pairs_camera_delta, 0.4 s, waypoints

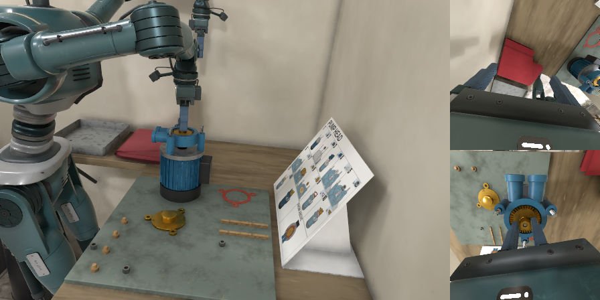R -120 -73 994, -8 93 37, -16 -38 91, 26. L -96 -367 1297, -8 92 38, 10 38 -92, 110. Base. Camera 553, 8 -92 -38

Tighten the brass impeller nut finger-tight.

R: position x=+0 y=+0 z=+0 rotation rx=+4.3 ry=-48.0 rz=-19.2 | L: position x=+0 y=+0 z=+0 | base forward=+0 left=+0 turn_left=+0.0
